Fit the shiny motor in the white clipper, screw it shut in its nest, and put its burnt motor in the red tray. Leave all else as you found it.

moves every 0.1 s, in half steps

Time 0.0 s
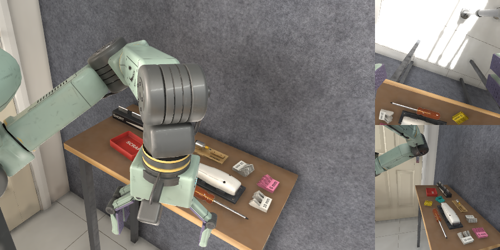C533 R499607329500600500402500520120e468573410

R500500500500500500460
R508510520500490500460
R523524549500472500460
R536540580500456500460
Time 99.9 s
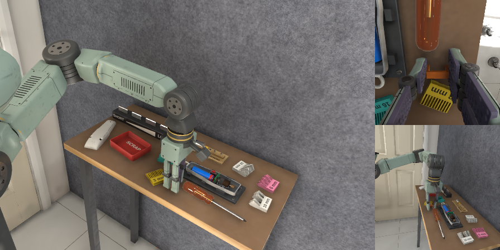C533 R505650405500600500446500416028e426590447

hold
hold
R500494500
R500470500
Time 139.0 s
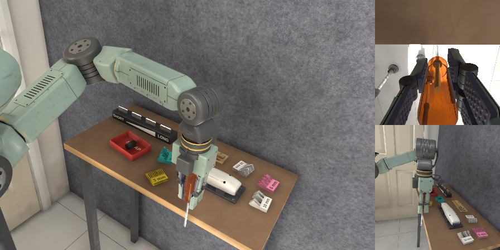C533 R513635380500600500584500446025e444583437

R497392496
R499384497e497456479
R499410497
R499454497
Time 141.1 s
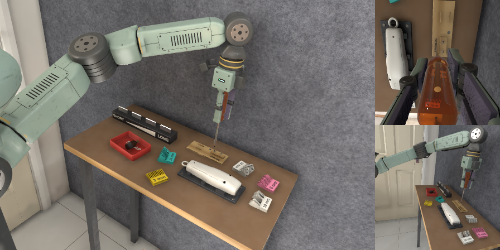C533 R535617442497600500550501586025e449579432

R511534523
R504528502
R501520498
hold
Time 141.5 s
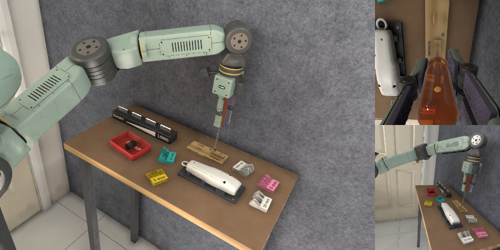C533 R535622443498600501551500586025e449581433

hold
R500504500
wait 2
R500498500
R500488500
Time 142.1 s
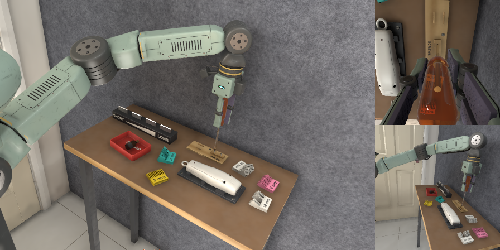C533 R535622443498600501551500586025e449581433

R500468500
R501454494
R507456463500498500500
R512466430500496500500
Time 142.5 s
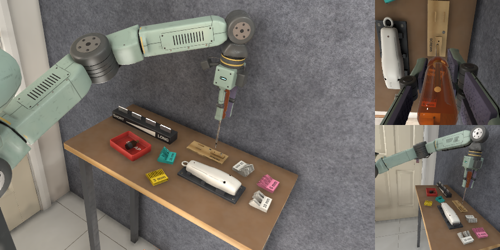C533 R536615440498600501550500587025e451578430

R518474410502494501500
R517476408
R517486408
R516492410498498499500
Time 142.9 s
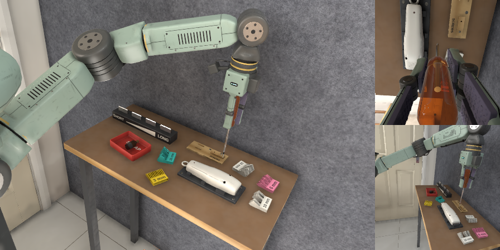C533 R539610422498600502548499588025e454574425

R515498420
R512502435
R507508459
R503510481
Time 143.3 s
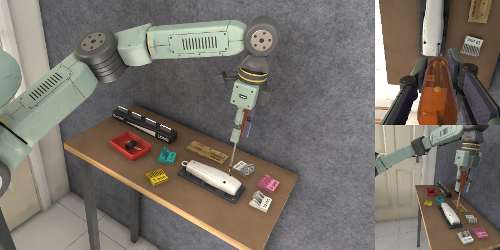C533 R542610408498600502547499588025e457573422

R500508496
hold
hold
hold
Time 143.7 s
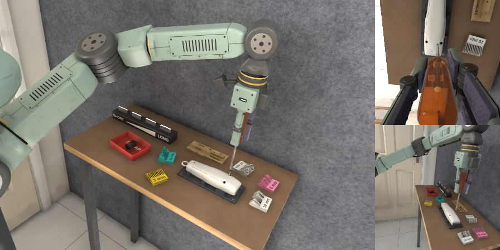C533 R542611408498600501547500588025e457574422

R501500503
R505500507
R507502512
R506510510
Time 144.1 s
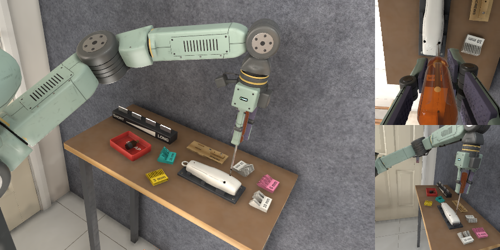C533 R543612409498600501547500588025e458574422

R503514504
R502510501
R500504500
hold
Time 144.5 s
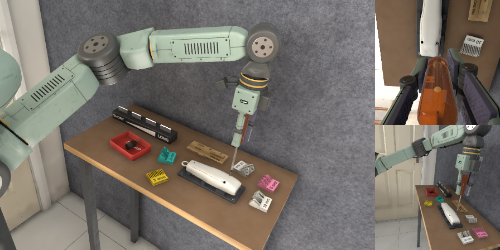C533 R543614409498600501547500588025e458575422

hold
R500504500
R500510500
R500512500
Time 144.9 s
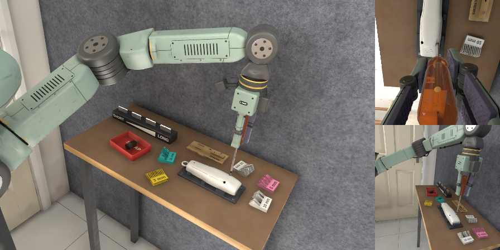C533 R543615409498600501547500588025e458575423

R500512500
hold
hold
hold
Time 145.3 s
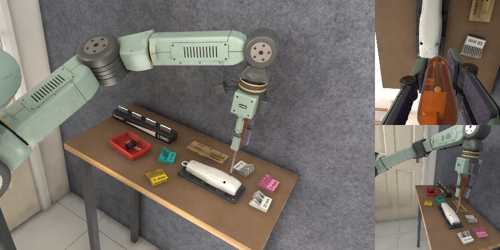C533 R543616409498600501547500588025e458576424

R499510497500508500500
R500520500500524500500
R500518500500562500500e503522513
R502516501499598502500
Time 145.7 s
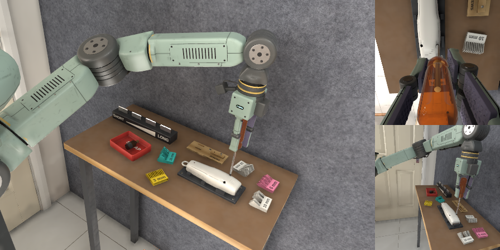C533 R543617409499600502564499577025e458577425

R502516501499620502500
R502516501499624502500
R502516501500628500500
R501516503499630502500
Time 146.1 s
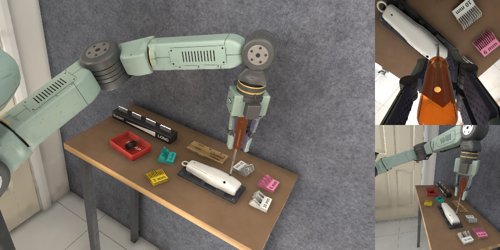C533 R543617409500600504600500503025e458581426

R501516503497628501500
R501516503497628501500
R502516501498626499500
R502516501500626500500
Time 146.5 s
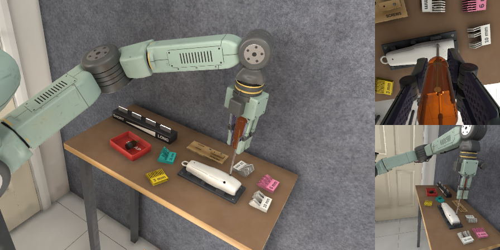C533 R543617409502600502565500424025e458584428

R502516501500626500500
R502516501497628501500
R502516501497628501500
R503516499499628502500e503512504
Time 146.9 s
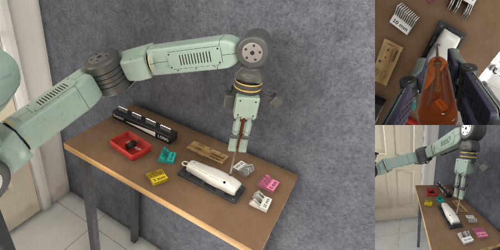C533 R543617410503600500482501402025e458587429

R503516499499628502500e502508501
R503516499497628501500
R502516501497628501500
R503516499497628501500e504506500
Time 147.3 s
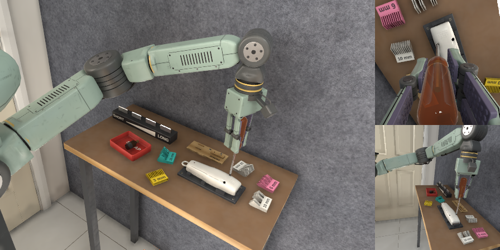C533 R543617410502600498413501451025e459588429

R503516499499628502500e501500498
R503516499499628502500e506502496
R500516500497626501500e506514501
R500516500497628501500e503502499
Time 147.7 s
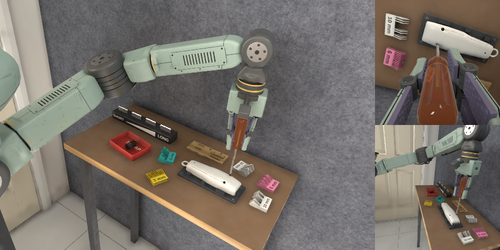C533 R543617409499600498407500538025e460587428

R501516498499626502500e504500497
R503516499499628502500e508506497
R502516501499628502500
R502516501499620502500
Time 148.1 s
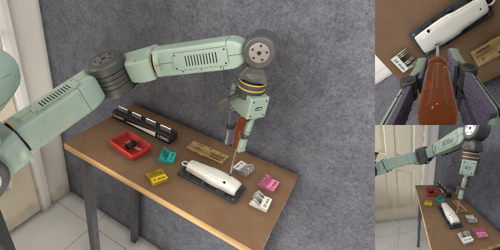C533 R543617409498600500469500595025e461587427

R500516500499580502500
R500516500499534502500
hold
hold
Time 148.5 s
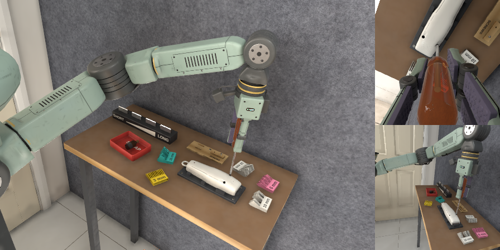C533 R543617409498600501504499600025e461587427

R502508501499454502500
R502500501497406501500
R501500503497382501500
R499500502500382500500
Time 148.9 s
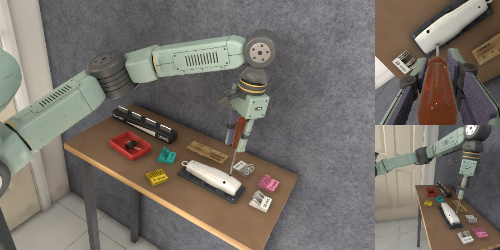C533 R543617409498600499454500589025e461586427

R500500500500382500500
R500500500500378500500
R500500500500380500500
R500500500500382500500
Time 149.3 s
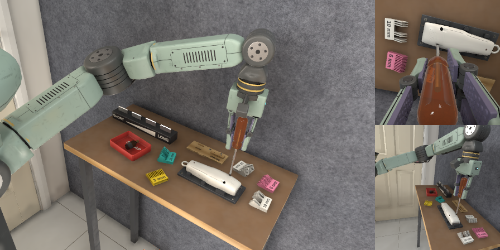C533 R543617409499600498403500524025e459584427

R500500500500382500500
R500500500498380499500
R500500500498380499500
R501500498500380500500
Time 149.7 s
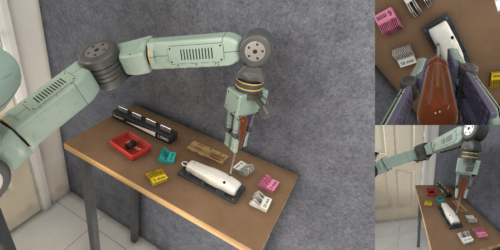C533 R543617410501600497417500444025e457581427

R501500498500380500500
R501500498500382500500
R500500500499382497500e496490500
R500500500499382497500
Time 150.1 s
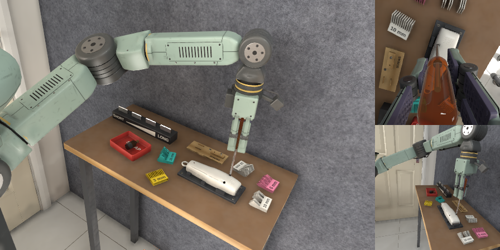C533 R543617409502600500487500401025e455577426

R500500500499380497500
R502500501498380499500e503502499
R503500499500380500500
R502502501500380500500e505498494
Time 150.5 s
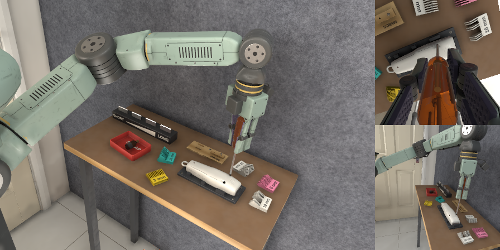C533 R543617409501600502566500425025e456576425

R500500500501380498500e504500497
R500500500501384498500e504504500
R500500500500380500500
R500500500500388500500
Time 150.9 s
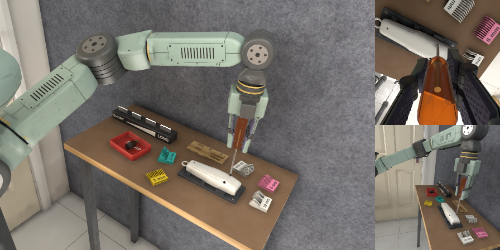C533 R543617409500600503600500499025e456576425

R500506500500434500500
R500512500500494500500
R500514500500556500500
R500514500500600500500
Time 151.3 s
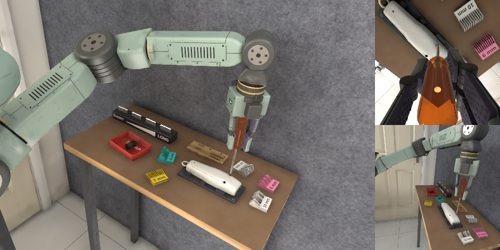C533 R543617409500600503599500513025e456575424

R502514501500624500500
R501514503499630502500
R502514501497628501500
R502514501498628499500
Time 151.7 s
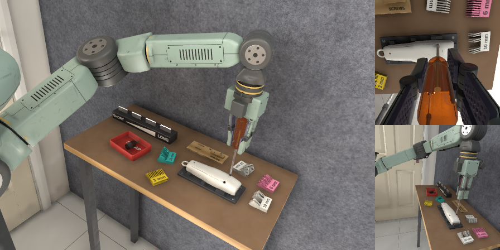C533 R543617409502600502574500433025e456579427

R502514501498630499500
R502514501500632500500
R502514501500628500500
R502514501498632499500
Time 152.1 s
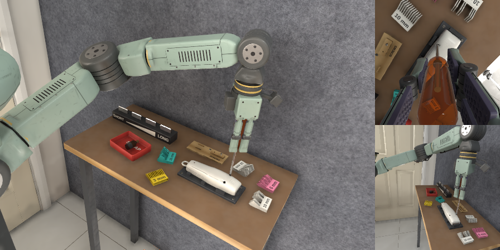C533 R543617409503600501493501400025e457583428

R502514501497628501500
R503514499499630502500
R503514499500628500500
R503514499497632501500
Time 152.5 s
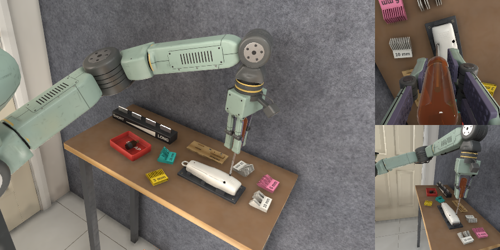C533 R543617409502600499419501441025e458586429

R502514501497632501500
R501514498497628501500e507512499
R501514498498630499500e501498498
R501514498499632502500e502500496
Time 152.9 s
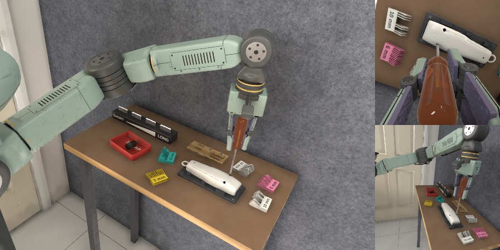C533 R543617409500600498404500528025e460587428

R501514498499628502500
R500514500499630502500
R500514500497628501500
R502514501499624502500
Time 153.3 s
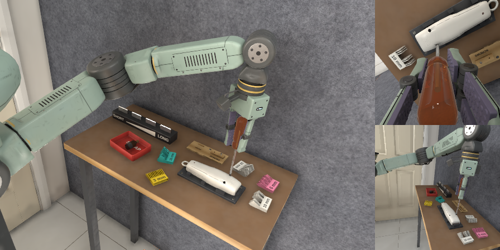C533 R543617409498600500462500592025e461588427

R502514501499580502500
hold
R500514500
hold
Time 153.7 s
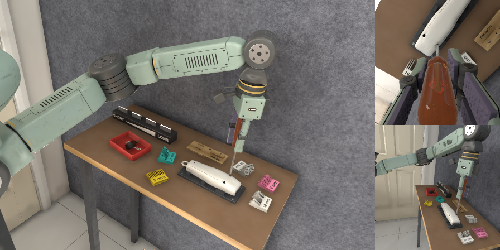C533 R543618409498600500495499600025e462588427

R500514500499496502500
R502506501497456501500
R502500501497412501500
R500500500497388501500
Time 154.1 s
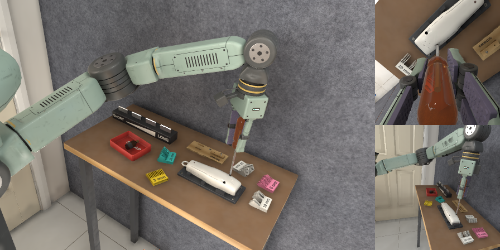C533 R543617409498600499465500594025e461588427

R500500500500382500500
R500500500500380500500
R500500500500382500500
R500500500500380500500
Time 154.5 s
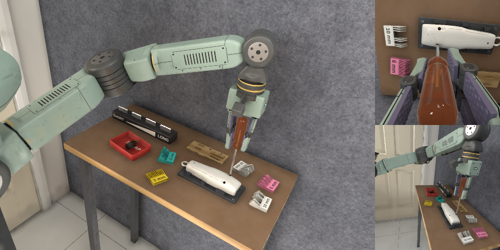C533 R543617409499600498407500536025e460585427

R500500500500382500500
R500500500498382499500
R500500500498382499500
R500500500498382499500
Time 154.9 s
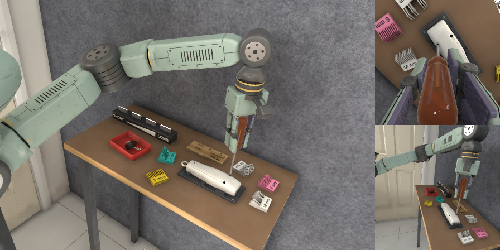C533 R543617410501600497411500454025e457583428

R501500498500382500500
R501500498500382500500
R501500498500380500500
R500500500498380499500
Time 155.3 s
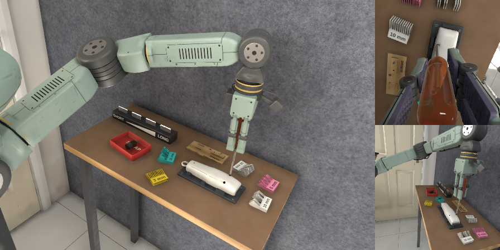C533 R543617409502600500475500403025e456578427

R500500500498380499500
R500500500499382497500e500496500
R501498498501382498500
R502500501500380500500e503496495
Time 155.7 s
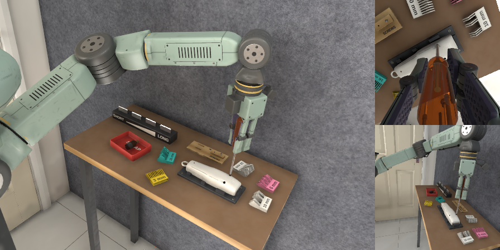C533 R543617409502600502557500418025e455576426

R502500501500382500500e508504497
R500502500500380500500
R500500500500382500500
R500500500501382498500e501494494
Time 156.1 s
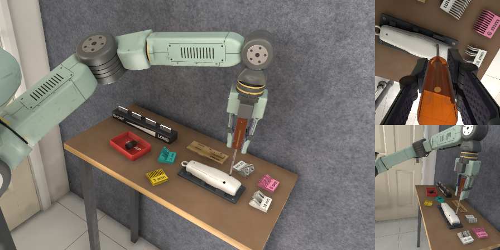C533 R543617409500600503599500488025e456575425

R500500500501390498500e507508499
R500508500500436500500
R502514501500492500500
R502514501500556500500
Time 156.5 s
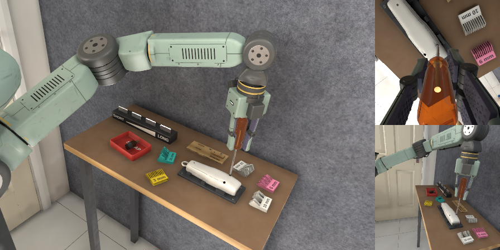C533 R543618409499600503594500533025e457576424

R502514501500600500500
R502514501500624500500
R501514503498628499500
R501514503498630499500
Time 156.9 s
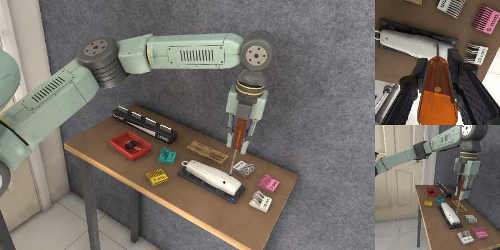C533 R543618409501600503591500459025e457579426

R502514501498630499500
R502514501500628500500
R502514501500632500500
R502514501500630500500
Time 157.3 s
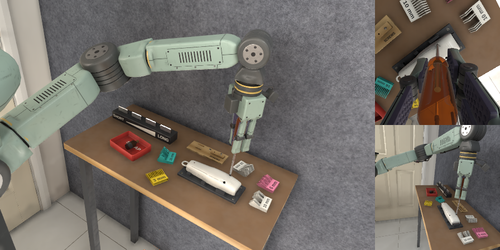C533 R543618409503600501524500403025e457583428

R502514501498628499500
R502514501498630499500
R503514499500630500500
R503514499500632500500
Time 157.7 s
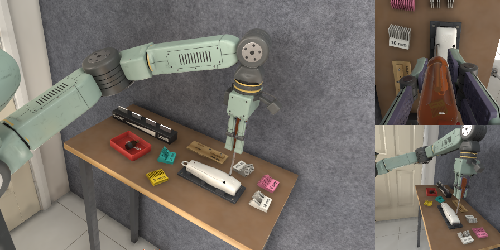C533 R543618409503600499439501420025e458586429

R503514499499628502500
R502514501497630501500e507508499
R502514501498632499500e500498500
R500514500498628499500e504502500
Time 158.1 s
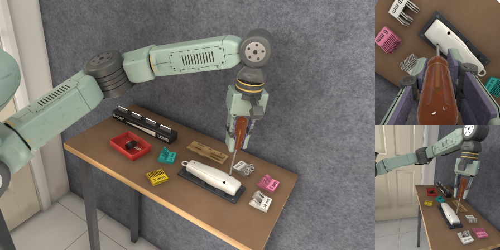C533 R543618410500600498400500498025e459587428

R501514498500628500500
R503514499499628502500e506506496
R503514499499628502500e503496495
R502514501499630502500e504500497
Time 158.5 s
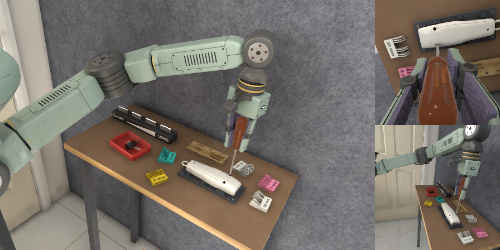C533 R543618409498600499435500576025e460586427

R501514498500620500500
R500514500499582502500
R500514500499536502500
hold
